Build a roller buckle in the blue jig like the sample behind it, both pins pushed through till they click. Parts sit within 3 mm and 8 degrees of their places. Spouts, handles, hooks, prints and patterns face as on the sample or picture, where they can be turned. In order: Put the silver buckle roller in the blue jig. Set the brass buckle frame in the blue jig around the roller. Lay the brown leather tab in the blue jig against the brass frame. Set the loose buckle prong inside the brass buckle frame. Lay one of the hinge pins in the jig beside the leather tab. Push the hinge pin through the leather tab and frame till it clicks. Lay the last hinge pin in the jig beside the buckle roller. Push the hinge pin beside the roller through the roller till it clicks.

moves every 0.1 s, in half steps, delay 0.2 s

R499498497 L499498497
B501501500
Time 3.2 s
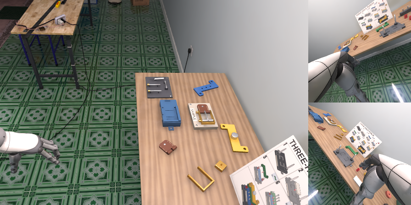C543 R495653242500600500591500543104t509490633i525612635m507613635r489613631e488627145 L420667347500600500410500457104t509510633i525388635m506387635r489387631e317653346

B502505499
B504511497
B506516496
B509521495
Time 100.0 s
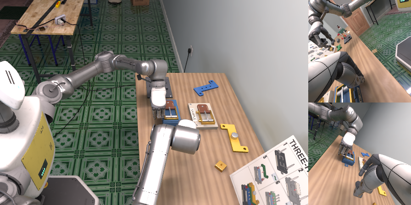C543 R540680391505598517524483595008t517533623i518568624m507547580r489543571e493658284 L517702442506600498489502599000t517457634i519447635m507453575r489456567e448680515

L524496500t503477491i504521491m500500497
L524496500t501485495i502512495m500499499r500499499
L524498500t502486496i502511496r500499501
L524498500t501492498i501504499m500500503r500500502
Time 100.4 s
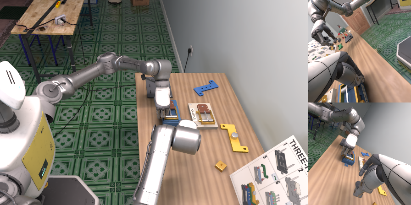C543 R541680391504598517524483595008t517533623i518568624m507547580r489543571e493658284 L522703442505600498489503599000t517457634i518447635m507453571r489455563e451680513

L525496499t503473489i504523489m500500501
L529498499t501486496i501511496m500500501
L531498499t505463481i507535479m500499498r500499498
Lt505463481m500500497r500499497
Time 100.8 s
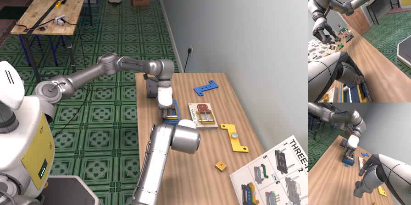C543 R540680391505598517524483595008t517533623i518568624m507547580r489543571e493658284 L524702443505600498489502599000t517457635i519446635m507453573r489455565e453681512

L527498500t505463481m500500497
L519498498t505464481m500499497r500499498
L508498497t505464481
L494498495t502484495i502512495
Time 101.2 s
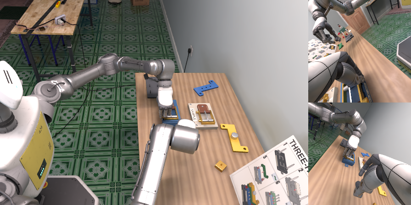C543 R540680391505598517524483595008t517533623i518568624m507547580r489543571e493658284 L524702443504600499489502599000t517456635i519447635m507452570r489454562e454681511

L485488495t502483494i502514494m500501502r500501501
L483474494t502478492i503518492m500501503r500501502
L485466495t504468485i506528485m500501502
L490470497t504469485m500499500r499500500
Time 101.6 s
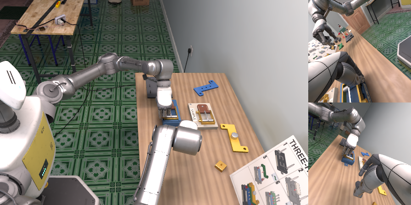C543 R542681391504599517524483595008t517533623i518568624m507547580r489543571e493658284 L523702442506600498489502599000t517457635i518446635m507452569r489454561e452680513

L496482500t503471486i505527486m500500499r500500499
L498492499t504469485i506529484m500500499
Lt504468485i506531484m500500499
Lt504467484i506532483
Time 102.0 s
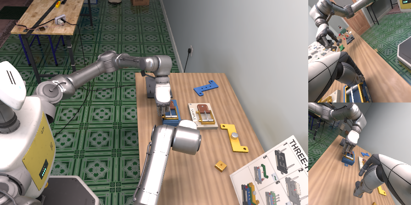C543 R541680391505598517524483595008t517533623i518568624m507547580r489543571e493658283 L521697442506600498489502599000t518455635i518446635m507452570r489454562e452678513

Lt505474488i505526487m500499498r500499498
Lt500500499i500497501m500500499r500499500
Lt500499499i500498500m500501504r500501504
Lt501495497i501504498m500501504r500501504
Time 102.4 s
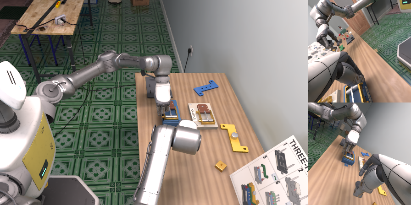C543 R541680391504598517524483595008t517533623i518568624m507547580r489543571e493658284 L521696442506600498489502599000t517456635i518446635m507452569r489454561e452678513

L498498499t501496499i501503499r500501502
L495494506t499506501i499493502m500500503r500501502
L490490517t496524501i498474503m500501506r500502504
L482484533t495535500i498464500m500500506r500501506e477484516
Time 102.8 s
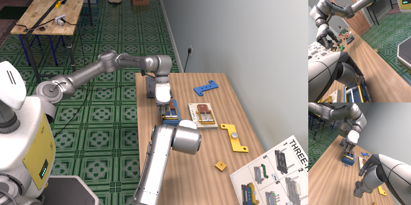C543 R541680391504598517524483595008t517533623i518568624m507547580r489543571e493658284 L521696442506600498489502599000t517456634i519444635m507452572r489455564e451678513

L474478550t496529499i499470498m500500505r500501505
L467472569i499484497r500500503
L463468582
L460464587i500500499
